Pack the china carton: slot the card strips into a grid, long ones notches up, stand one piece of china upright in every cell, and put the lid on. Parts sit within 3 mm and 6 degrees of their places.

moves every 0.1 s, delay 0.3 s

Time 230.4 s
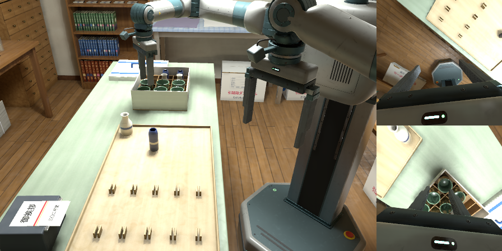C532 R461628542500600500448500585062e510565612 L552597400501600499432501573128e620555356

R512498432e467493449
R512498432e469493448
R512498433499499500500e471494445
R512499433
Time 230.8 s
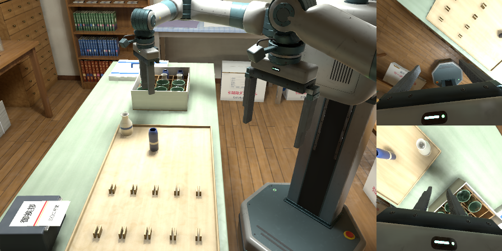C532 R465628520500600501448499585048e499564598 L552596400501600499432501573128e620554356

R512498433
R513499432
R513499432
R512501434
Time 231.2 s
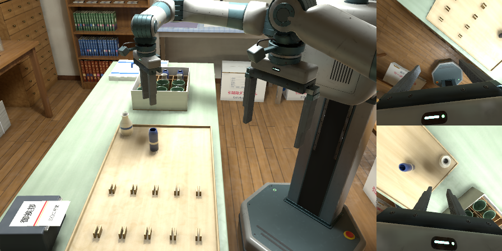C532 R469628498500600500447500585048e489561581 L552597400501600499432501573128e620554356

R510505444
R508510458
R506509475
hold
